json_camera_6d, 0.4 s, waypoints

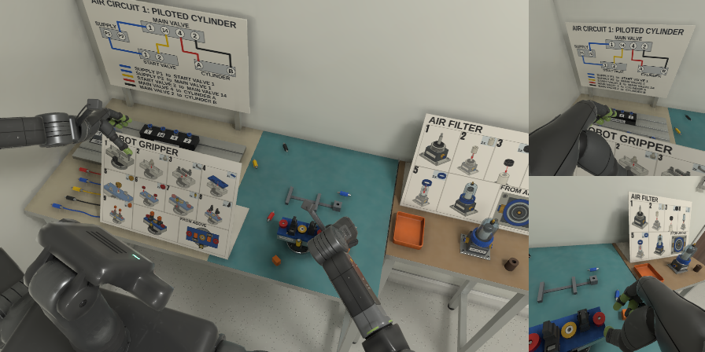R 175 157 1218, -25 29 93, 84 -42 35, 16, tips 15 25 125, 15 69 126, 6 44 74, -10 40 65, -22 39 59. L -358 -105 1167, 57 41 71, 23 75 -62, 96, tips 15 12 123, 21 -106 124, 4 -106 125, -13 -107 122, -28 -104 102. Base. Camera 1159, 0 -64 -77
{"right": {"position": [0.175, 0.157, 1.218], "rotation": [-0.487, -0.862, 0.137, 0.838, -0.418, 0.351], "gripper": 0.016, "thumb": [0.015, 0.025, 0.125], "index": [0.015, 0.069, 0.126], "middle": [0.006, 0.044, 0.074], "ring": [-0.010, 0.040, 0.065], "little": [-0.022, 0.039, 0.059]}, "left": {"position": [-0.358, -0.105, 1.167], "rotation": [0.790, -0.516, -0.332, 0.230, 0.751, -0.619], "gripper": 0.096, "thumb": [0.015, 0.012, 0.123], "index": [0.021, -0.106, 0.124], "middle": [0.004, -0.106, 0.125], "ring": [-0.013, -0.107, 0.122], "little": [-0.028, -0.104, 0.102]}, "base": [0.000, 0.000, 0.000]}

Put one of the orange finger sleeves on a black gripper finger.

{"right": {"position": [0.195, 0.200, 1.234], "rotation": [-0.006, -0.996, 0.092, 1.000, -0.005, 0.010], "gripper": 0.016, "thumb": [0.015, 0.025, 0.125], "index": [0.015, 0.069, 0.126], "middle": [0.006, 0.044, 0.074], "ring": [-0.010, 0.041, 0.065], "little": [-0.021, 0.039, 0.059]}, "left": {"position": [-0.358, -0.105, 1.167], "rotation": [0.790, -0.516, -0.331, 0.231, 0.750, -0.619], "gripper": 0.096, "thumb": [0.015, 0.012, 0.123], "index": [0.021, -0.106, 0.124], "middle": [0.004, -0.106, 0.125], "ring": [-0.013, -0.107, 0.122], "little": [-0.028, -0.104, 0.102]}, "base": [0.000, 0.000, 0.000]}
